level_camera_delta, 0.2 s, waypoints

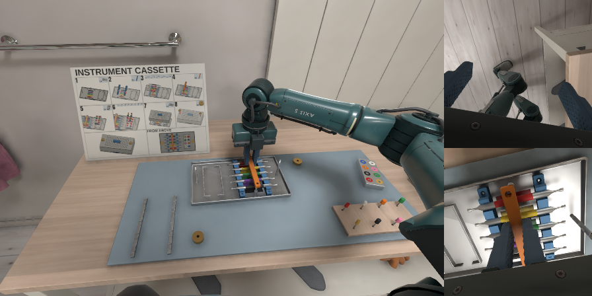R 84 423 443, 0 100 0, 99 0 12, 13. L -487 329 8, -1 100 0, 30 0 95, 110. Base. Camera 1311, 0 65 76, 100 0 0

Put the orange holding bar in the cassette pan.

R500507500500498500487 L500499500500501500500 B501500500
